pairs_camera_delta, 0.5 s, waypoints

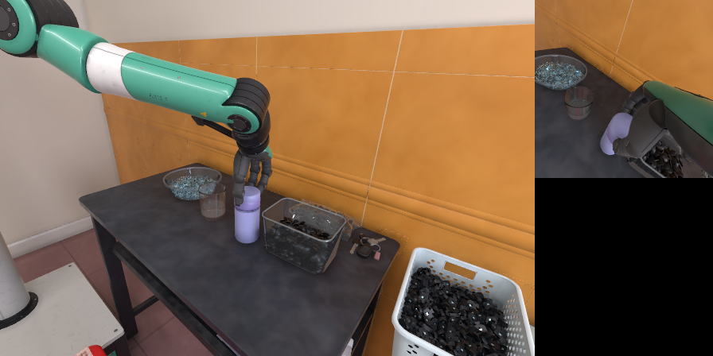R -50 34 648, -20 87 45, 41 -34 85, 56, tips 21 18 153, 30 95 155, 5 94 154. Camera 428, 3 -92 -40

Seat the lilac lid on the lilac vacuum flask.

position x=+0 y=+9 z=+3 rotation rx=-0.7 ry=+5.7 rz=+2.6 grip=-15 thumb thumb_x=+2 thumb_y=+32 thumb_z=-7 index index_x=-1 index_y=-21 index_z=-5 middle middle_x=+0 middle_y=-11 middle_z=-3
